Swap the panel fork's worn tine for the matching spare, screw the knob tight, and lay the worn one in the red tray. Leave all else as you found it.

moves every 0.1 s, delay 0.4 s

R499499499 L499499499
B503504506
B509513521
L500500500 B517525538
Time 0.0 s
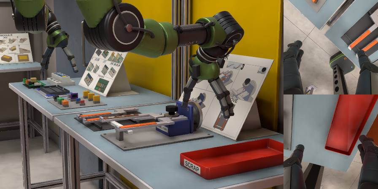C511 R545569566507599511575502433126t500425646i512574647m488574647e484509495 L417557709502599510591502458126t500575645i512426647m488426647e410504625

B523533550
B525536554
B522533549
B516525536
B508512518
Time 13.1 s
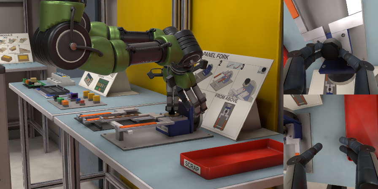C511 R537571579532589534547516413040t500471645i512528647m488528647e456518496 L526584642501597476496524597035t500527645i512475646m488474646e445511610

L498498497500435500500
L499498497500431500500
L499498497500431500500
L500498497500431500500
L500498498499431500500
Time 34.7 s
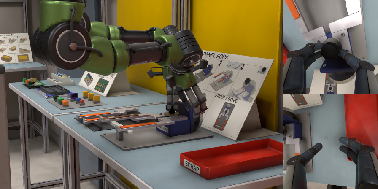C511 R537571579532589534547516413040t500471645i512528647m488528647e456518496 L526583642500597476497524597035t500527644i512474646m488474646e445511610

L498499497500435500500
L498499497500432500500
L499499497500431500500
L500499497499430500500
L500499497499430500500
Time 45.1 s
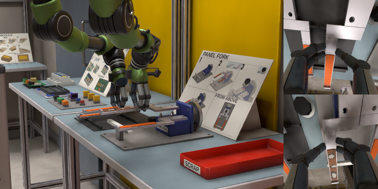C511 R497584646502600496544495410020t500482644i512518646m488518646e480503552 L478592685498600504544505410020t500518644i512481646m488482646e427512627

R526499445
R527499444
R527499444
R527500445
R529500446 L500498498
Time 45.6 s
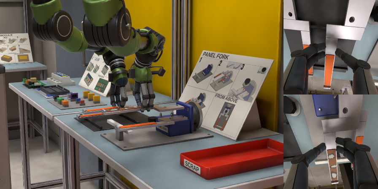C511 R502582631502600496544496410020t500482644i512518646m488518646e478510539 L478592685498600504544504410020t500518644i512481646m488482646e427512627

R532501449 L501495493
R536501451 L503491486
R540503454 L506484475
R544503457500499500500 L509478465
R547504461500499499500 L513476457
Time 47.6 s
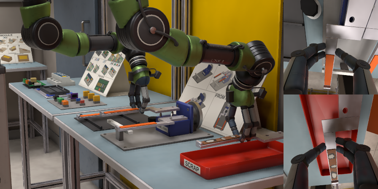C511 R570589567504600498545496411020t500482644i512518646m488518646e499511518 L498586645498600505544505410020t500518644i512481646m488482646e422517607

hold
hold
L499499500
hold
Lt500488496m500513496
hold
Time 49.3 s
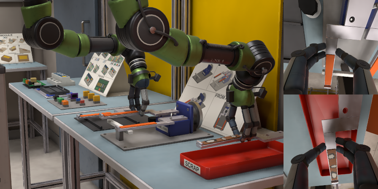C511 R570589567504600498545496411020t500482644i512518646m488518646e499511518 L497588646497600503544504410020t500519645i512482646m488482646e423517608

L499501499
Rt500512496
hold
hold
Lt500493498i500505499m500506498
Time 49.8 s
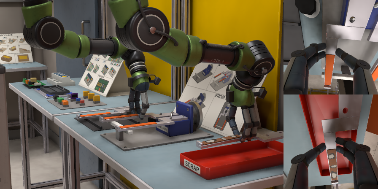C511 R570589567504600498545496411020t500482644i512518646m488518646e499511518 L497591646497600503544504410020t500519645i512482646m488482646e423517608

Lt500501500i500501500m500501500
Lt500502500i500499500m500499500
L499498500t500503500i500497500m500497500
L499492500t500503500i500496500m500496500
L500486501500499500500t500499500i500500499m500500499
L505480509501493502500t500508500i500492500m500491500
L510477518502485504500t500511500i500489500m500488500
L516482528504477506500i500489501
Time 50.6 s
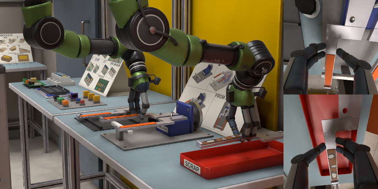C511 R570589567504600498545496411020t500481644i512518646m488518646e499511518 L497591646497600503544504410024t500522645i512480646m488480646e423517608

L519489534505472507500t500506500
L522494537506470507500
L522496538507469506500
L520502535509471505500
L517510531509474505500
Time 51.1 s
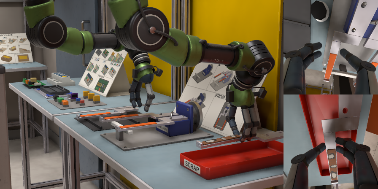C511 R570589567504600498545496411020t500481644i512518646m488518646e499511518 L500583651493600504557508418045t500532645i512470646m488469646e426516611

L511519521506483503500
L505525511504491501500
L501524503502497500500
L499517500501499500500
L499508500
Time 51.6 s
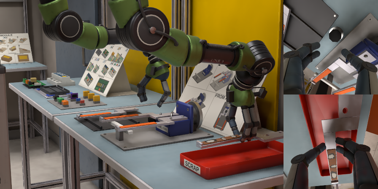C511 R570589567504600498545496411020t500481644i512518646m488518646e499511518 L509583667481598508584520450050t500534645i512467647m488467646e438512619

hold
hold
L499500499
hold
L499500499
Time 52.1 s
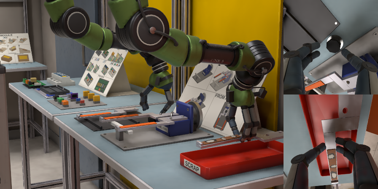C511 R570589567504600498545496411020t500481644i512518646m488518646e499511518 L511592671477597509589525461050t500534645i512467647m488467646e442510622

L499503499
L498507499
L499513499
L499517499
L499516499
L499512499t500497500i500504500m500504500
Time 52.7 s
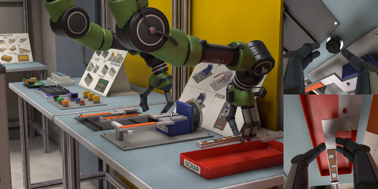C511 R570589567504600498545496411020t500481644i512518646m488518646e499511518 L511594671477597509589525461050t500534645i512467647m488467646e442510622

L499507499t500489500i500511500m500512500
Lt500495500i500504500m500504500
L499501499500500499500t500494499i500505499m500504499
Lt500485495i500512497m500511497
Lt500475490i500520493m500520493
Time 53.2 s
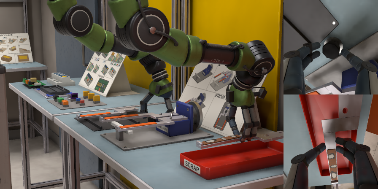C511 R570589567504600498545496411020t500481644i512518646m488518646e499511518 L511600671477597509589525461047t500533645i512469647m488469646e444508624

Lt500475490i500520493m500520494
Lt500474490i500523493m500522493
hold
hold
L498499499
hold
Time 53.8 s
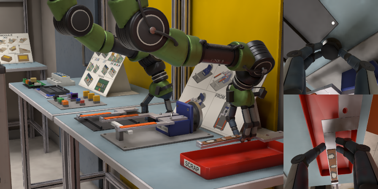C511 R570589567504600498545496411020t500481644i512518646m488518646e499511518 L511601671478597509589524461035t500526644i512474646m488474646e444508624

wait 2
L498495500
L498489500
L499473500
L500458499
L501446495
L504443489
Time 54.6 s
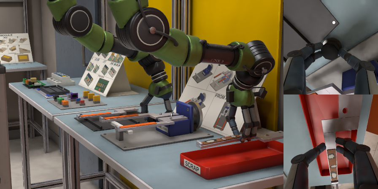C511 R570589567504600498545496411020t500481644i512518646m488518646e499511518 L511600670478597509589524461035t500526644i512474646m488474646e444509624

L511455475
L519471460
L525487448
L527494445
L526500447
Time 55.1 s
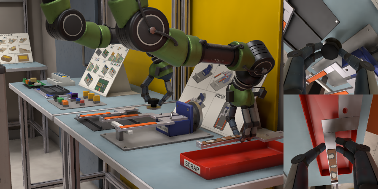C511 R570589567504600498545496411020t500481644i512518646m488518646e499511518 L512581668479597510589523461035t500526644i512474646m488474646e439512619

L522503453
L514506469
L506507485
hold
L499502499
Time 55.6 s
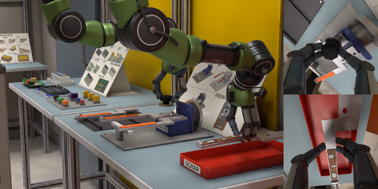C511 R571589567504600498545496411020t500481644i512518646m488518646e499511518 L523576646478597510589524461035t500526644i512474646m488474646e440512613

hold
hold
hold
L500500500500501499500
L501502501500501498500
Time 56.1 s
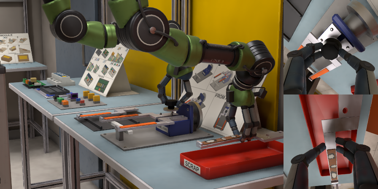C511 R570589567504600498545496411020t500481644i512518646m488518646e499511518 L526579641478597509589524461035t500526644i512474646m488474646e442512610

L501504501
L500505500
L500506500
L500506499
L499505499
L499503499
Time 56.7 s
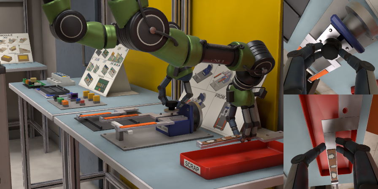C511 R570589567504600498545496411020t500481644i512518646m488518646e499511518 L526580641479597510589523460035t500526644i512474646m488474646e442512611

hold
hold
L499499499500512500500
L499499498500526500500
L498499498500545500500
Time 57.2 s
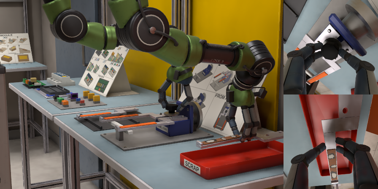C511 R570589567504600498545496411020t500481644i512518646m488518646e499511518 L526583641479597510589523460035t500526644i512474646m488474646e442512611

Rm500487495 L497499497500560500500
L497499497500569501500
L496499498500571501500
L496499499501572501500
L496499499501572500500
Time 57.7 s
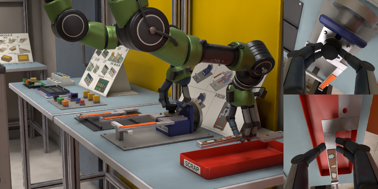C511 R570589567504600498545496411020t500481644i512518646m488518646e499511518 L526583641483597515575523438035t500526644i512474646m488474646e443512611

L496499500501572500500
L496499501500572501500
L497499501500572501500
L497499502501572501500t500475491i500523492
L498499502501572501500
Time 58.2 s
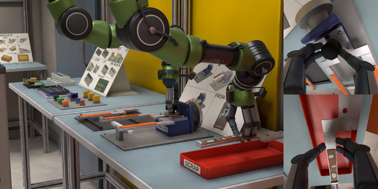C511 R570589567504600498545496411020t500481644i512518646m488518646e499511518 L525583640509597524470525408035t500526644i512474646m488474646e446510612

L498499502501572500500
L499499502501572500500
L499499502502572500500
L500499502502572500500
L501499502502573499500
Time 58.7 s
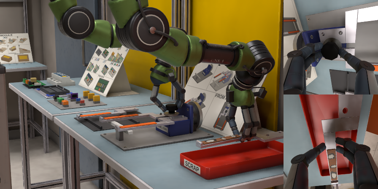C511 R570589567504600498545496411020t500481644i512518646m488518646e499511518 L525583641524597505406525476035t500526644i512474646m488474646e448509612

L501499501501573499500
L501499501501571499500
L501499500501560499500
L501499500501546499500t500480494i500517494m500516495
L500499500501528499500t500493499i500506499m500506499
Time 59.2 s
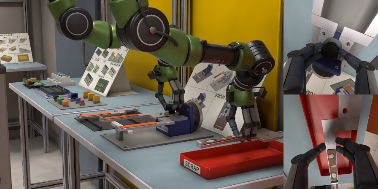C511 R570589567504600498545496411020t500481644i512518646m488518646e499511518 L525583642513597479446525580035t500526644i512474646m488474646e447510611

L499499500500512499500t500501500i500499500m500499500
L498499499500492499500t500502500i500498500m500498500
L498499498499475499500t500503500i500497500m500497500
L497498499497455499500t500503500i500496500m500496500
L497497500495441498500t500504500i500494500m500495500
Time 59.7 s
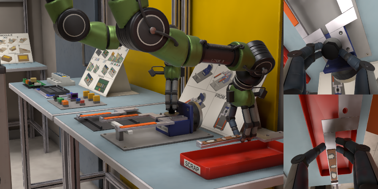C511 R570589567504600498545496411020t500481644i512518646m488518646e499511518 L526583642496597477514524596037t500527645i512474647m488474646e444511610

L496495500494432497500t500505500
L495494500495429496500t500503501i500497500
L495494498495428496500t500501501
L495495498497428496500m500499500
L496497497498429497500t500499500
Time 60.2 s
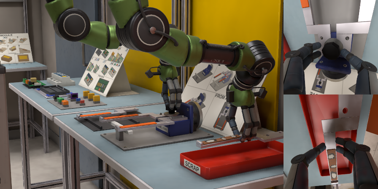C511 R570589567504600498545496411020t500481644i512518646m488518646e499511518 L525582641512596474461528588047t500533645i512468647m488469646e445511610

L498498496499429498500
L499499495499428499500
L500500495499428500500
L501500496499428501500
L502499497499428500500
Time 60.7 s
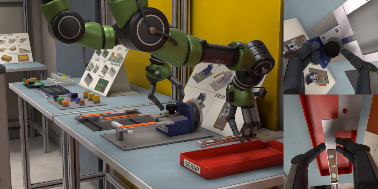C511 R570589567504600498545496411020t500481644i512518646m488518646e499511518 L525580641536593499407536504051t500535645i512467647m488467646e441513610

L502500498498428500500
L502501499497428500500
L503502501495428500500
L502503502494428499500
L501504503493428497500
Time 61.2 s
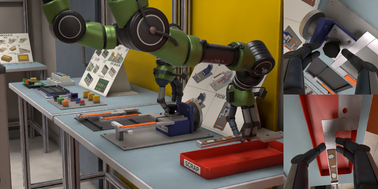C511 R570589567504600498545496411020t500481644i512518646m488518646e499511518 L526580640517593532455536418051t500535645i512467647m488467646e442512609

L499504503494431495500
L499503502496441495500
L498502501498455496500t500496500i500504500m500504500
L499500500499473498500t500488500i500512500m500511500
L499500499499487499500t500498500i500502500m500501500
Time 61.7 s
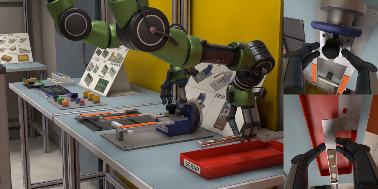C511 R571589567504600498545496411020t500481644i512518646m488518646e499511518 L526582641483596524556529422051t500535645i512467647m488467646e445511611

Lt500490497i500508498m500507498
Lt500480493i500514495m500513496
L498499500t500473489i500521493m500520494
Lt500475490
Lt500474490i500522493m500521494
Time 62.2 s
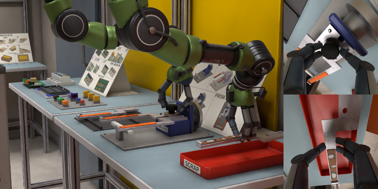C511 R570589567504600498545496411020t500481644i512518646m488518646e499511518 L526583641478597510589524460041t500530646i512472647m488472646e443512611

L498499500501502500500
L498499499500512500500
L497499499500526500500
L497499499500545500500
L496499499501559500500
Rt500511496i500487495 L496499499500568500500
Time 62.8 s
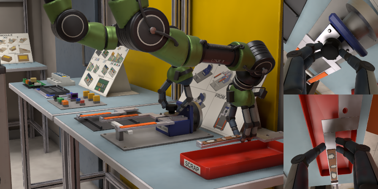C511 R570589567504600498545496411020t500481644i512518646m488518646e499511518 L526583641478597510589524460035t500527644i512474646m488474646e443512611

L496499500500572501500
L497499500500573501500
L497499501500573501500
L497499501500572501500
L498499502500572501500
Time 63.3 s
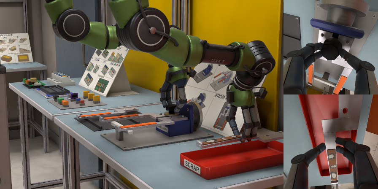C511 R571589567504600498545496411020t500481644i512518646m488518646e499511518 L526583641490597522544525414035t500527644i512474646m488475646e444511612

L498499502500572501500
L499499502501572500500
L499499502501572500500
L500499502501573500500
L501499502501573501500
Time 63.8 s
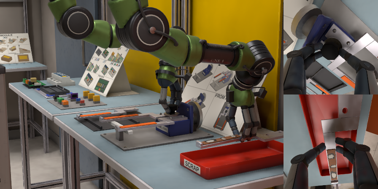C511 R570589567504600498545496411020t500481644i512518646m488518646e499511518 L525583641515597519441525423035t500527644i512474646m488475646e447510612

L501499501501573500500
L501499501501573500500
L501499500501573500500
L502499499501573500500
L502499499501571499500
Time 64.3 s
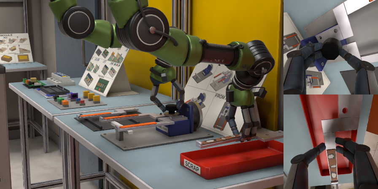C511 R570589567504600498545496411020t500481644i512518646m488518646e499511518 L525583641524597495405525518035t500527644i512474646m488475646e448509612

L501499499501561499500
L500499498501547499500t500480493i500516495m500515495
L500499498500528499500t500493499i500506499m500505499
L499499498500512499500t500501500i500499500m500499500
L498499499500492499500t500501500i500498500m500498500
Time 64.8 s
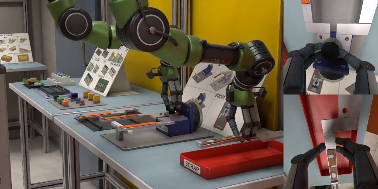C511 R570589567504600498545496411020t500481644i512518646m488518646e499511518 L526583642506597476474525593035t500527644i512474646m488475646e446511610

L498499499499475500500t500502500i500497500m500497500
L497497500497456499500t500503500i500496500m500496500
L496496500495441499500
L495494500494432497500
L495493500494429496500
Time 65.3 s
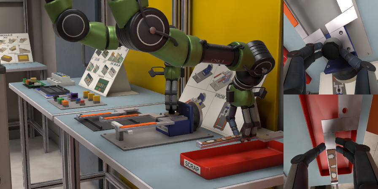C511 R570589567504600498545496411020t500481644i512518646m488518646e499511518 L526583641497597476512524596040t500530644i512473646m488474646e444511610

L495494499495428495500i500498500m500498500
L495496498497428496500i500497500m500497500
L496497497498428497500t500501501m500497501
L499498496499429499500
L500499495499429500500t500501501
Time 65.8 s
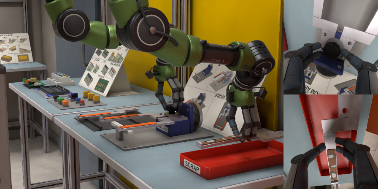C511 R570589567504600498545496411020t500481644i512518646m488518646e499511518 L525582641519595476444530577046t500533645i512470646m488470646e443512611

L501500496499428500500
L501499496500428500500
L501499497499428500500
L501500498498428500500
L502502499496428500500
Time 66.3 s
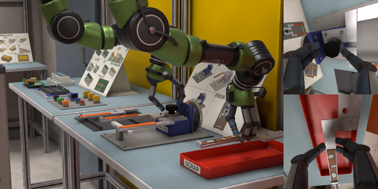C511 R570589567504600498545496411020t500481644i512518646m488518646e499511518 L525580641535593511411537474050t500534645i512467646m488466647e440513609

L503502501495428500500
L502503502493428499500
L501504503493428497500
L499504502494430496500
L498503501496441496500
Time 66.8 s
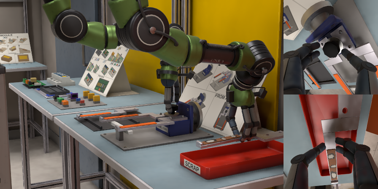C511 R570589567504600498545496411020t500481644i512518646m488518646e499511518 L526581640510593534475536410051t500534646i512467646m488466647e443512609

L498502501498455496500t500496500i500503501m500505500
L499500500499473497500t500488500i500511501m500512500
L499500500500487499500t500492500i500508501m500508500
Lt500493498i500504499m500504499
Lt500484494i500509496m500510496
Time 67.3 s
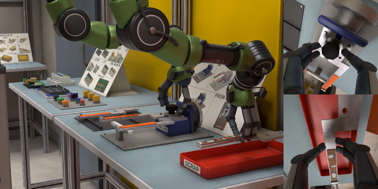C511 R570589567504600498545496411020t500481644i512518646m488518646e499511518 L526583641479596516576526441051t500534646i512467646m488466647e444511611

Lt500474489i500517493m500518493
Lt500474489i500519493m500520493
Lt500472489i500522493m500522493
L498498500500502500500t500473489
L498498500500512500500
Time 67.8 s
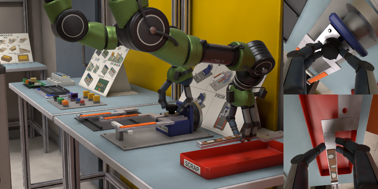C511 R571589567504600498545496411020t500481644i512518646m488518646e499511518 L526583641478597510589524461037t500528645i512473646m488474646e443512611

L497498500500526500500
L497498499500545500500
L497498499501560500500
L496498499500569500500
L496498500500572500500
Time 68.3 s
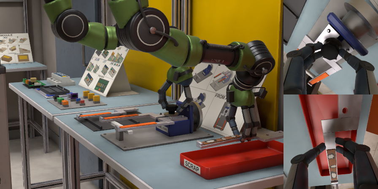C511 R570589567504600498545496411020t500481644i512518646m488518646e499511518 L526583641479597512585524454035t500526644i512474646m488474646e443512611

L497498501500573501500
L497498501500573501500
L498498501500573501500
L498498502500573501500
L499498502500573501500
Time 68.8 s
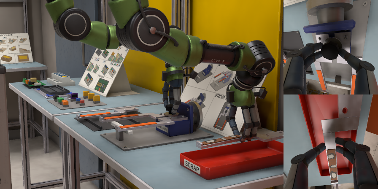C511 R570589567504600498545496411020t500481644i512518646m488518646e499511518 L526583641497597525513525404035t500527644i512474646m488475646e445511612

L499498502501573501500
L500498502501573500500
L500498502501573500500
L500498501500573500500
L501498501501573501500
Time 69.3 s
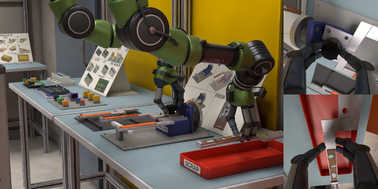C511 R570589567504600498545496411020t500481644i512518646m488518646e499511518 L525584641521597514419525446035t500527644i512474646m488475646e448509613

L501498500501573500500
L501498500501573500500
L501498499501573500500
L501498499501571500500
L501498498501561500500
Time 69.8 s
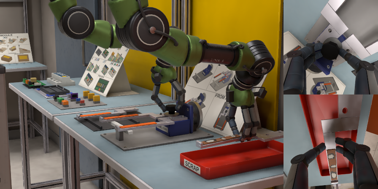C511 R570589567504600498545496411020t500481644i512518646m488518646e499511518 L525584642521597488416524548035t500527644i512474646m488475646e448510612

L500498498500547499500t500479493i500516495m500516495
L499498498500529499500t500493498i500505499m500506499
L499498498500512499500t500501500i500499500m500499500
L498498499500493500500t500502500i500498500m500498500
L497498499499475500500t500502500i500496500m500496500
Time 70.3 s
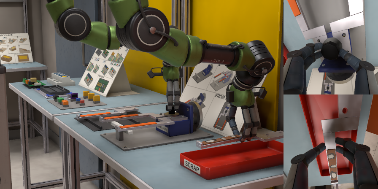C511 R570589567504600498545496411020t500481644i512518646m488518646e499511518 L526584642500597476498524597035t500527644i512474646m488475646e445511610

L497497500497456499500t500502500i500495500m500496500
L496496500495441498500t500504500i500495500m500494500
L495495500494432497500
L495494500494429496500t500504501
L495494499495428496500t500501501
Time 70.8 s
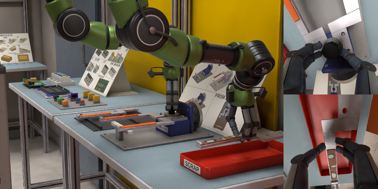C511 R570589567504600498545496411020t500481644i512518646m488518646e499511518 L526583641501597475497525597043t500532645i512471646m488472646e444511610

L495495498496428496500
L496497496498429497500t500499500
L498498496499429499500t500499500i500499501
L499499495500429500500
L500499496500428500500
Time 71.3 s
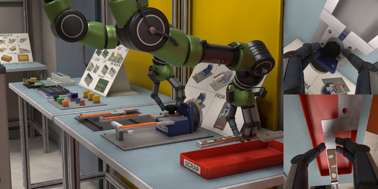C511 R570589567504600498545496411020t500481644i512518646m488518646e499511518 L525581641531594485417534544051t500536646i512467646m488467646e443512611

L501500496499428500500
L502500497499428500500
L502500498498428500500
L502501499497428500500
L502502501495428499500
